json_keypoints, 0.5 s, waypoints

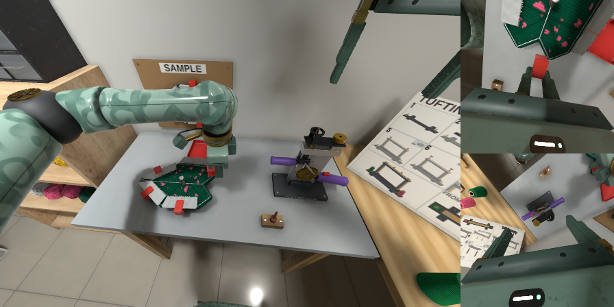R 462 -191 385, 1 0 -100, 32 95 0, 110. L 482 66 113, 0 1 -100, 99 17 0, 21. Base. Head 5 47. Camera 208 7 476, 68 7 -73, 10 -100 0
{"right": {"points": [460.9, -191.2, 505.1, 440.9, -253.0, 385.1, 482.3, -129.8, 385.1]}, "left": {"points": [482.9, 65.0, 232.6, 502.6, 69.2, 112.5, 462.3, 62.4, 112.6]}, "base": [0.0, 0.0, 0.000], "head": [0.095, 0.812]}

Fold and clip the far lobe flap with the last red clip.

{"right": {"points": [461.0, -191.1, 504.9, 440.9, -253.0, 384.9, 482.4, -129.8, 384.8]}, "left": {"points": [523.8, 117.1, 244.3, 530.9, 125.6, 124.4, 516.6, 111.6, 124.2]}, "base": [-0.1, 0.0, 0.000]}
